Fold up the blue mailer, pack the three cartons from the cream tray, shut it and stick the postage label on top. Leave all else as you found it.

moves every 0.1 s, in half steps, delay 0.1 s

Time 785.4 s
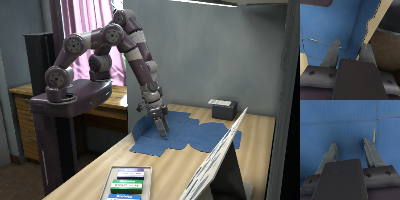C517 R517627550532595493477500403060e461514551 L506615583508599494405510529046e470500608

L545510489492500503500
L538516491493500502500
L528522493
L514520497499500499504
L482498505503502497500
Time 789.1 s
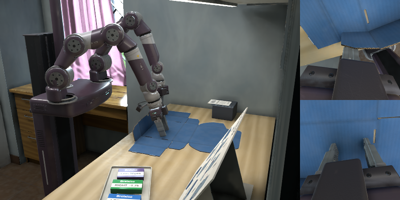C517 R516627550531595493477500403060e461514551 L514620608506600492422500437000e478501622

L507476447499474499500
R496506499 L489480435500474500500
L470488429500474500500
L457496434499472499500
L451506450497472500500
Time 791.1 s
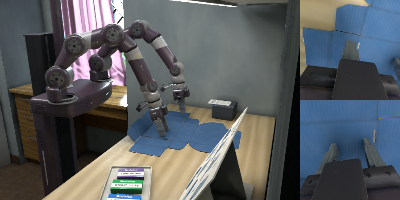C517 R516627550531595493477500403060e461514551 L546620594515599494464499407000e490514615

L570530553
L549530539
L521514519
L503502506
hold
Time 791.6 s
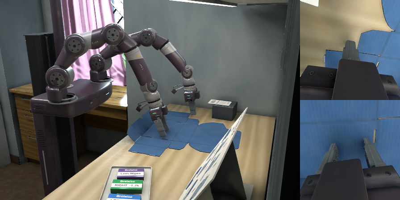C517 R516627550531595493477500403060e461514551 L556625602515599494464500407000e497522619

L500500500500500497500
hold
hold
L500510492
L499522486500502500500
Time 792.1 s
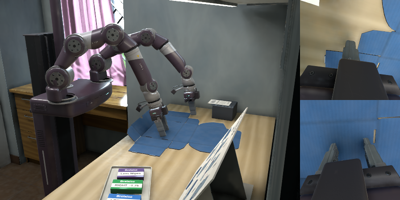C517 R516627550531595493477500403060e461514551 L557626602516598494464500407000e497523619

L499520489
L498510493
L494506492
L492504488
L491504481
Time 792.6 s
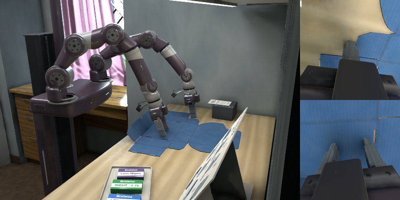C517 R516627550531595493477500403060e461514551 L556629599517598494463500407000e497525617

L490502478
L489498482
L491490486
L491482489
L491476489
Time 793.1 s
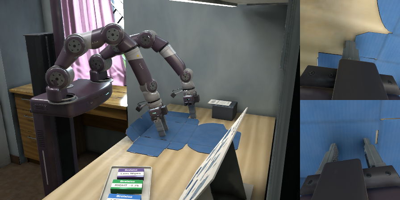C517 R515627550530595493478500403060e461513551 L556627597517598494463501407000e496524616

L491470486
L488464481
L485462472
L481464464
L477472452
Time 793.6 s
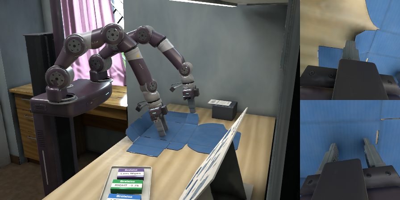C517 R515627550530595493477500403060e461513551 L554617592517598494463501407000e492518614

L472486442
L475498439494500503500
L476502437492500503500
L475514439487500505500
L476528440483500506500
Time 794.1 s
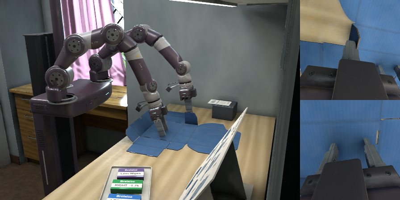C517 R515627550530595493477500403060e461513551 L547617575514598489464495407000e489518607

L481542453482500508500
L486548465483502506500
L491536483487500505500
L493518496493500502530
L482496505
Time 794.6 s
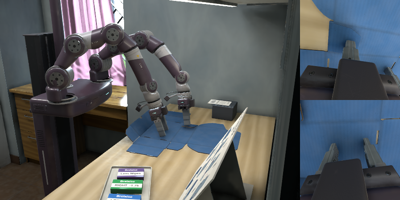C517 R515627550530595493477500403060e461513551 L544626567510597477464482408016e492524605

L462482514501500499540
L435486527515500492530
L412496537529500483500
L432508524525500485500
L471518506
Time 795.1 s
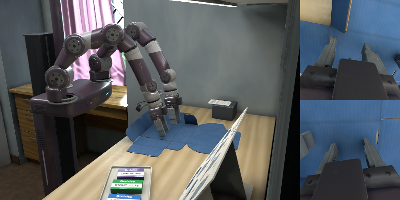C517 R515627550531595493478500403060e461514551 L527625574519598491463499407060e481513602

R499496499 L496522502504500498500
R500480497500500500460 L500518503
R504468471500502503460 L497510500
R504470436500506506460 L496510502
R507484412502508507476
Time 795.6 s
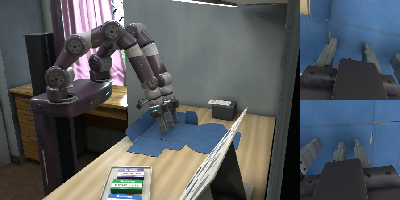C517 R516622543528596493476500403015e461509547 L527628574520598492463500407060e482515601

R511494399503510508500
R512500398503512508500
R511500396503510508500
R511506399502510510500
R513512403500510508500
